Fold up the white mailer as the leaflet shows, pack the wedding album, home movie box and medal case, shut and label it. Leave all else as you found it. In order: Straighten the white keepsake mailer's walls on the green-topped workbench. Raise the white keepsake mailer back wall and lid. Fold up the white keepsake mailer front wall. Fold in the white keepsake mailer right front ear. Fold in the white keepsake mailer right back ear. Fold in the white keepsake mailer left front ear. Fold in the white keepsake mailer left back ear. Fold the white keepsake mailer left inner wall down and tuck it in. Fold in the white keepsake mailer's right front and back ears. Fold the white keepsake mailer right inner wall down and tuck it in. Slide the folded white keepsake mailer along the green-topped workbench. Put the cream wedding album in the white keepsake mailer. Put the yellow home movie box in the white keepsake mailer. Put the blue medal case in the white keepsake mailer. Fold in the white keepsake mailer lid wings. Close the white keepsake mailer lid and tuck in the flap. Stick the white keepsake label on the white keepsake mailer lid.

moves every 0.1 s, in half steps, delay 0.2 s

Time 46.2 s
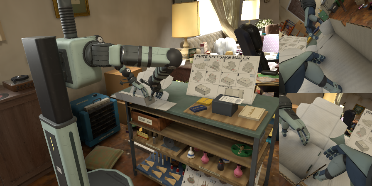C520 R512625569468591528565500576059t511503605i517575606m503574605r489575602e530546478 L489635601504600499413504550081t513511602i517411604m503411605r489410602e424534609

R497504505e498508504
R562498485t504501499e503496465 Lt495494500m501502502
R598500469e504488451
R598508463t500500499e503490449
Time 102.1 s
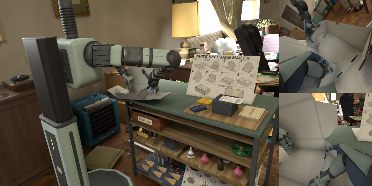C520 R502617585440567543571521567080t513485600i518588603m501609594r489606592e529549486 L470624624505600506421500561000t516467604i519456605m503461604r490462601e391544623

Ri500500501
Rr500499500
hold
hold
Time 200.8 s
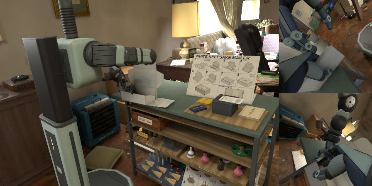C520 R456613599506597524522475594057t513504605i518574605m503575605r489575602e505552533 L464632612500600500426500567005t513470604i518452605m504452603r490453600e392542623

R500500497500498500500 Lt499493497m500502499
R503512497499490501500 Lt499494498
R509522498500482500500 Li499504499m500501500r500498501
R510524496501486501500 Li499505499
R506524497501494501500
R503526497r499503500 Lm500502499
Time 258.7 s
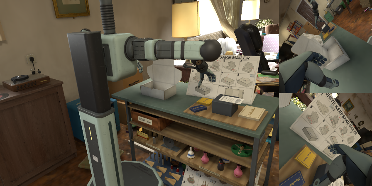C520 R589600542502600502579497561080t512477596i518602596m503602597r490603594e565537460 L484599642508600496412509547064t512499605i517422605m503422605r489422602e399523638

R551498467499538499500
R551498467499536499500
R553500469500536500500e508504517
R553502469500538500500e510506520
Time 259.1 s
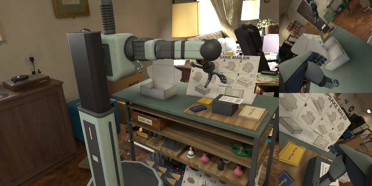C520 R600600535502600501593497537080t512477596i518602596m503602597r490603594e565536461 L484599642508600496412509547064t512499605i517422605m503422605r489422602e399523638

R552502471499538499500e514504528
R551502473499538499500e514504530
R552504474499538499500
R552506474499538499500
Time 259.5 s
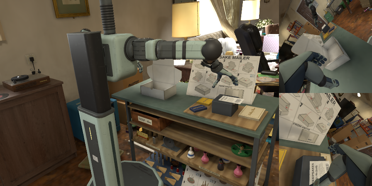C520 R611600528502600501599497510080t512477596i518602596m503602597r490603594e567537465 L484598642508600496412509547064t512499605i517422605m503422605r489422602e399523638

R552506474499536499500
R552508474500536500500
R552510477500538500500e517494549
R553510479499538499500e518486559
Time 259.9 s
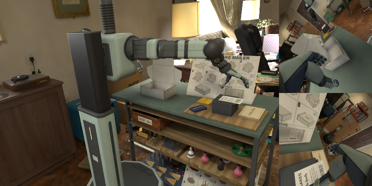C520 R621602524503600500599497485080t512477596i518602596m503602597r490603594e570538472 L484599642508600496412509547064t512499605i517422605m503422605r489422602e400522638

R555510480500538497500
R553512481500536497500
R553514481499536499500
R555514480499538499500
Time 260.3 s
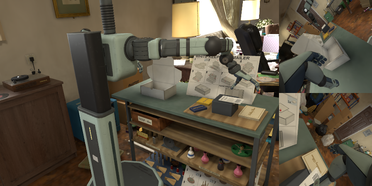C520 R634605518502600499589498455080t512477596i518602596m503602597r490603594e573536483 L484599642508600496412509547064t512499605i517422605m503422605r489422602e399523638

R540508485500528497500
R515502492500512497500
hold
hold
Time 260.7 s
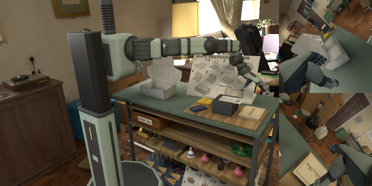C520 R645608515501600499575498434080t512477596i518602596m503602597r490603594e575539499 L484599642508600496412509547064t512499605i517422605m503422605r489422602e399523638

hold
hold
R499524490501498501500
R499550482504496504500
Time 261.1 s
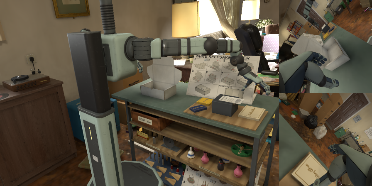C520 R645608515502600499574498433080t512477596i518602596m503602597r490603594e574539500 L484598642508600496412509547064t512499605i517422605m503422605r489422602e399523638

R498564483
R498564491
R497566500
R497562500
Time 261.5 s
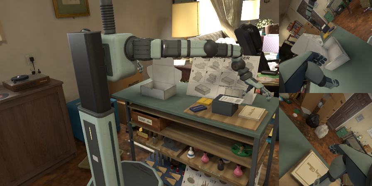C520 R646617512500600500575500434080t512477596i518602596m503602597r490603594e574543499 L484599642508600496412509547064t512499605i517422605m503422605r489422602e399523638

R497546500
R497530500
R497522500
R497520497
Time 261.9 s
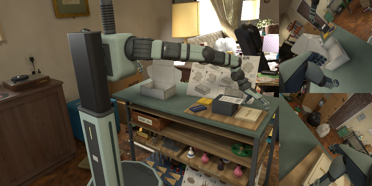C520 R645631512500600500575500434080t512477596i518602596m503602597r490603594e573551504 L484599642508600496412509547064t512499605i517422605m503422605r489422602e399523638

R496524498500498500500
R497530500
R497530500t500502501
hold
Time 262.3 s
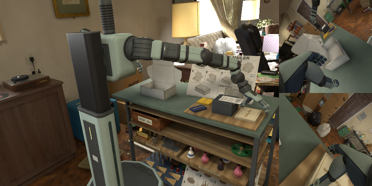C520 R645634512499600502575502434080t513475595i518602596m503602597r490603594e572554507 L483598642508600496412509547064t512499605i517422605m503422605r489422602e399523638

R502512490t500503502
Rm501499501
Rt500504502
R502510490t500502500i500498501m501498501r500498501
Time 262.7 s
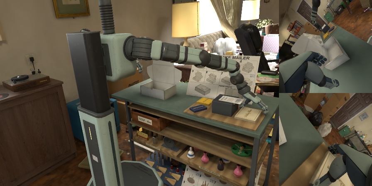C520 R645636513499600502576502435080t512475595i518602596m503603597r490603594e571555509 L483599643508600496412509547064t512499605i517422605m503422605r489422602e399523638

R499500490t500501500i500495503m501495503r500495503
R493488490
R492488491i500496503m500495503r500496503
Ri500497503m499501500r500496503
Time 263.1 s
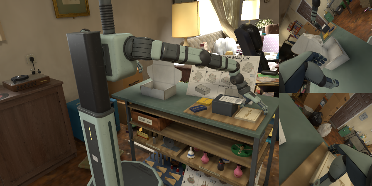C520 R645636513499600502576502435080t512476595i518601597m503602597r490601595e571555508 L483599642508600496412509547064t512499605i517422605m503422605r489422602e400523638

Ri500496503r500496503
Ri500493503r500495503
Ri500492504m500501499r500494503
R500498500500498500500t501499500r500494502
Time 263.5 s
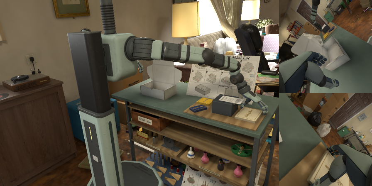C520 R644634512500600500576500435080t512477595i518596601m503600600r490595600e572552504 L484598642508600496412509547064t512499605i517422605m503422605r489422602e399523638

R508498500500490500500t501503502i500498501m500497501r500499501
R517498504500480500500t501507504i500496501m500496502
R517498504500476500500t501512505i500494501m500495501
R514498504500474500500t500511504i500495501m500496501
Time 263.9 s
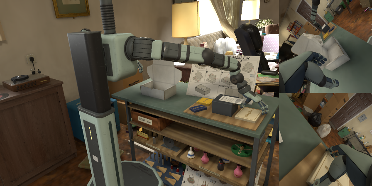C520 R645634512500600500578500437080t512476596i518590604m503600599r490589602e572552504 L484598642508600496412509547064t512499605i517422605m503422605r489422602e399523638

R511500503500474500500t500510504i500493503m500493503r500497500
R508500503500474500500t499511504i500493503m500494504
R505500506500474500500t499511503m500495503
R505502506500476500500i500495501m500496502r501497501
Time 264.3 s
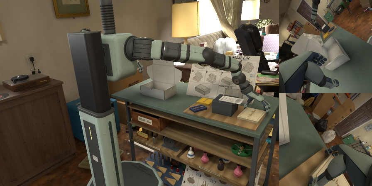C520 R649634513499600500588501453080t514486601i517584605m503594601r489592602e573551501 L484599642508600496412509547064t512499605i517422605m503422605r489422602e399523638

R503502506500484500500t498511502i500496500
Ri501498500m500497501r501495501
Rt498510502i501498499m500496501
Ri501499499m500497501
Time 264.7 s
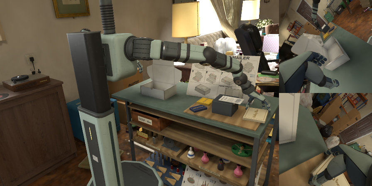C520 R650634514500600500594500466080t515490602i516577607m503589604r488595600e573550497 L484598642508600496412509547064t512499605i517422605m503422605r489422602e399523638

Ri501502499r502495501
Rt497502501i501508498m500503499r502498500
Rt501492497i501521493m500511495r502503497
R499504499t498487494i501525489m499515492
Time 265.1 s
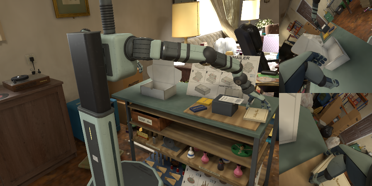C520 R650633515500600500595500468075t515492603i517574608m504587605r487597599e573550497 L484599642508600496412509547064t512499605i517422605m503422605r489422602e399523638

Rt498486492i501522489r502504497
Rt496490494i500513491m500507496r501505497
Rt499496497i500506496
Rr500502499
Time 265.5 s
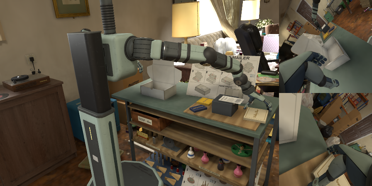C520 R651634515499600500595501468080t514480598i518597599m503600599r489600596e573550497 L484599642508600496412509547064t512499605i517422605m503422605r489422602e399523638

hold
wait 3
R497496497
R499488490501512499500
R499480482501526499500
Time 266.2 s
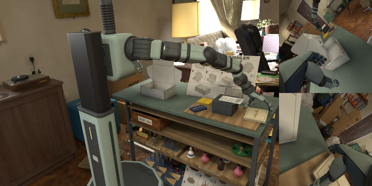C520 R650634515499600500595500468080t513476595i518603595m504603597r490604594e573550497 L484599642508600496412509547064t512499605i517422605m503422605r489422602e399523638

R498478474500534500500
R495480467500534500500
R482488459500524500500e501500480
R471496450500514500500
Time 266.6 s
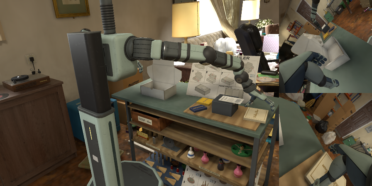C520 R651631510500600500587500450080t513476595i518603595m504603597r490604594e573550499 L484599642508600496412509547064t512499605i517422605m503422605r489422602e399523638

R464504446500508500500
R465512453
R476518471
R489522491
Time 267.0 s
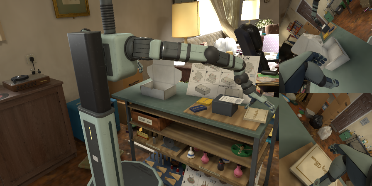C520 R645630501500600501581500442080t513476595i518603595m504603597r490604594e573548490 L484598642508600496412509547064t512499605i517422605m503422605r489422602e399523638

R497524503
R499524501
R499516496
hold
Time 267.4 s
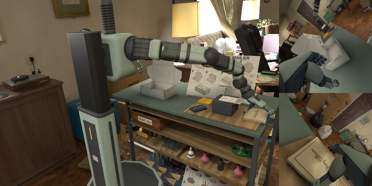C520 R643635499500600501581500442080t513476595i518603595m504603597r490604594e572549486 L484599642508600496412509547064t512499605i517422605m503422605r489422602e399523638

R500506494
R502506496
R502504496
R502498496
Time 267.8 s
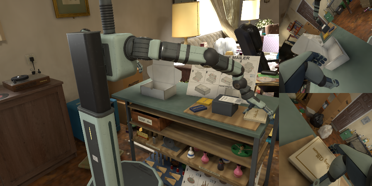C520 R643636499500600501581501442080t513475595i518603595m504603597r490604594e572550487 L484599642508600496412509547064t512499605i517422605m503422605r489422602e399523638

R500492494
R500492494
hold
Rt499500500
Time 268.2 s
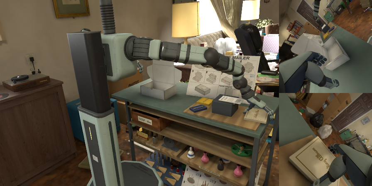C520 R643635498500600501581501442080t513476595i518603595m504603597r490604594e572550487 L484599642508600496412509547064t512499605i517422605m503422605r489422602e399523638

hold
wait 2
Rt500504503i500496503m500496503r500496503
Rt500501501i500495504m500495504r500494504
Rt501500500i500495504m500494504r500494504
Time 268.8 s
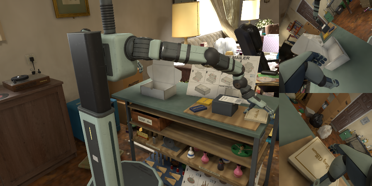C520 R643635498500600500581500442080t512476595i518603595m504603597r490604594e572549486 L484598642508600496412509547064t512499605i517422605m503422605r489422602e399523638

Ri500494504m500494503r500494503
Ri500492504m500494503r500494503
Ri500492504m500494503r500495503
Ri500496502m500495503r500496503
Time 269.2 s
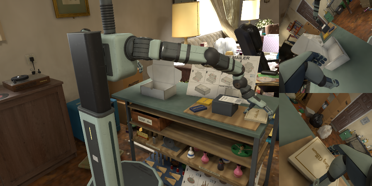C520 R643635498500600500581500442080t513476596i518597600m504597602r490597599e572549486 L484599642508600496412509547064t512499605i517422605m503422605r489422602e399523638

Ri500498501m500495502r499495502
Rm500495501r499494501
Ri500497501m500499500r500494500
Rt500509504i500491503m500497500r500499500
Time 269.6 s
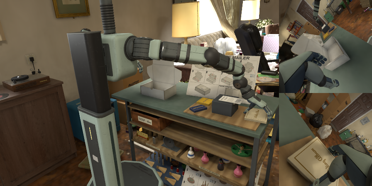C520 R644635498500600500581500442080t513476595i518594602m504590605r490591602e572549486 L484599642508600496412509547064t512499605i517422605m503422605r489422602e399523638

Rt500519508i500486504m500494501r500497501
Rt500526509i500482505m500491501r500494501
Rm500490501r501493502
Rm500489501
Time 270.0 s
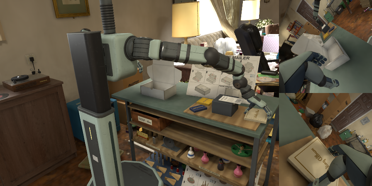C520 R643635498500600500581500442080t514480598i518592603m504589605r489589602e572549486 L484598642508600496412509547064t512499605i517422605m503422605r489422602e399523638

Ri499481504
Rt499521505
hold
R500498500
R500490500
R499482499
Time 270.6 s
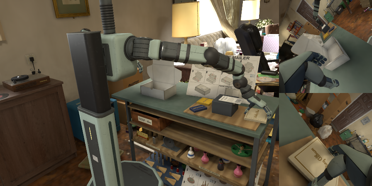C520 R643635498500600501582501442080t513481599i518591603m504589605r490589602e572549486 L484599642508600496412509547064t512499605i517422605m503422605r489422602e399523638

R497476497t497519505m500488501
R497480497
R497488500500500500500
hold
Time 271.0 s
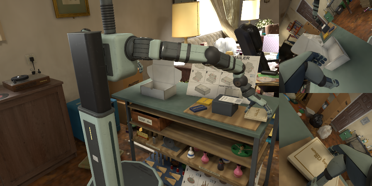C520 R644632498500600500582500442080t515481600i518591603m503590605r489589602e573547485 L484599642507600496412509547064t512499605i517422605m503422605r489422602e399523638

Rt495518504
hold
R496474498500494500500
R493438495500482500500
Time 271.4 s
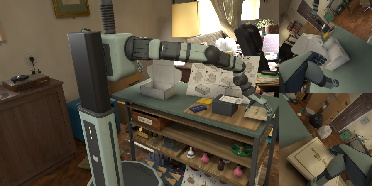C520 R643631498500600500582500442080t515481600i517591603m503589605r489589602e573547485 L484598642508600496412509547064t512499605i517422605m503422605r489422602e399523638

R486414494500472500500t494517504m501488501r501492502
R481412493500468500500
R473430503500468500500
R464450519501468501500t494516504i500483504
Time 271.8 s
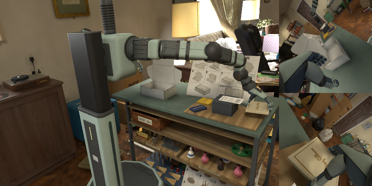C520 R643623498500600500586500450080t514481600i517591603m503590605r489589602e571541475 L484599642507600496412509547064t512499605i517422605m503422605r489422602e399523638

R453466535501466501500
R447476543500466500500
R440484549500466500500
R433490558501468501500t496515504
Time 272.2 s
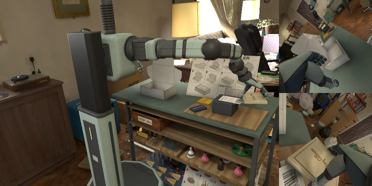C520 R635609501500600500597500475080t512481599i518591603m504590605r490590602e566536463 L484599642508600496412509547064t512499605i517422605m503422605r489422602e399523638

R432494562501468501500
R430496563501468501500
R429498564500466500500
R429498564500466500500t497514503m500487501
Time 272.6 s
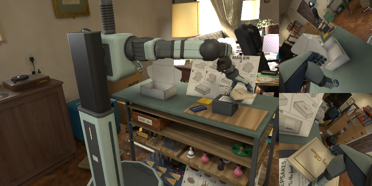C520 R622607513500600500600500500080t512481599i518590603m504589605r490590602e564536459 L484598642508600496412509547064t512499605i517422605m503422605r489422602e399523638

R427496566501466501500
R427496566500468503500e510506520
R427496566500468500500
R425498566500470500500
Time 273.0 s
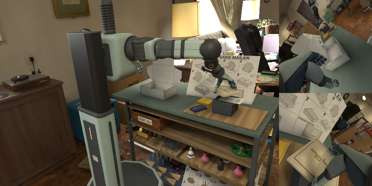C520 R609607525500600500598500522080t513481599i518590603m504589605r490590602e565536460 L484599642508600496412509547064t512499605i517422605m503422605r489422602e399523638

R426496564500474500500
R423496561500478500500
R424498559501482501500
R422498560500482503500t496514504i499482505r500491502
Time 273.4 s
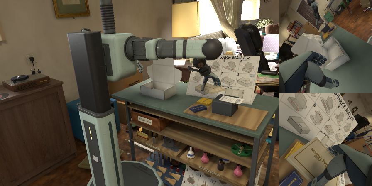C520 R592606542500600499589500545080t513481599i518590603m504589605r490590602e568537467 L484599642508600496412509547064t512499605i517422605m503422605r489422602e399522638

R424496559499484501500
R421496558500484500500
R421498558500486500500e513476607
R422498557500486500500e504456618
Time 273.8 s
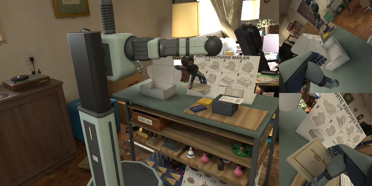C520 R576606555499600500582501557080t513480599i518591603m503589605r489589602e573536482 L484599642508600496412509547064t512499605i517422605m503422605r489422602e399522638

R425496557500486500500e491444624
R425496557500486500500e475440628
R426498559500488500500e458440630
R429500562500490500500e449456622
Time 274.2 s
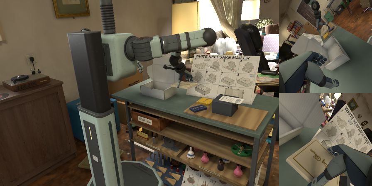C520 R559606568499600500576501566080t513480599i518591603m503588606r489588603e574527506 L484599642508600496412509547064t512499605i517422605m503422605r489422602e399522638

R433500566500492500500e444478611
R433502569500494500500e437478600
R437504571500496500500e433486590
R438506572e437504579
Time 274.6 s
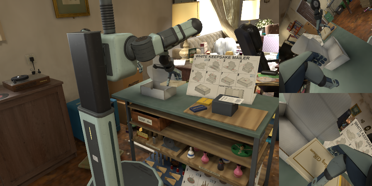C520 R544606582500600500570501571080t513480599i518591603m503588606r489588603e564518532 L484599642508600496412509547064t512499605i517422605m503422605r489422602e399522638

R440508574t496515504m502489501r502492502e441518569
R443510574e439522564
R445518574501498499500e441528557
R451526574e439536552
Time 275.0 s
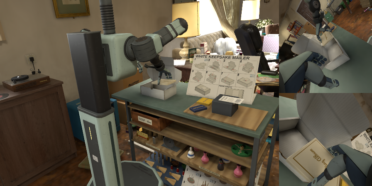C520 R532608596500600499569501572080t513480599i518591603m503588606r489588603e550518550 L484599642508600496412509547064t512499605i517422605m503422605r489422602e399523638

R463524558e453532537
R483512526
hold
hold
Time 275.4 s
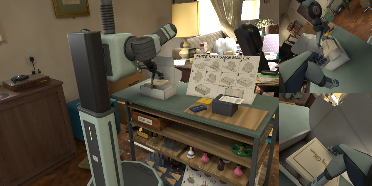C520 R520614613500600499569501573080t513480599i518591603m504588606r490589603e537524560 L484599642508600496412509547064t512499605i517422605m503422605r489422602e399523638

hold
hold
R511516512
R520534522
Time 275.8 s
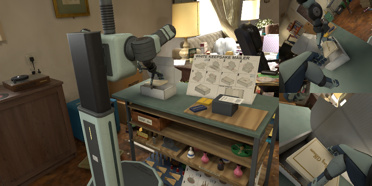C520 R519614614500600499569501573080t513480599i518591603m504588606r490589603e537524561 L484599642508600496412509547064t512499605i517422605m503422605r489422602e399523638

R518548516
R508556503t497515504i498482504m500488501r500491502
R501560499503500500500
R499556499
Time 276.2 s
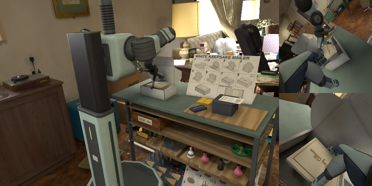C520 R522621618500600499569501573080t513480599i518591603m504588606r490589603e537529562 L484599642508600496412509547064t512499605i517422605m503422605r489422602e399523638

R499540496
R500524497
R500516497
R500514497
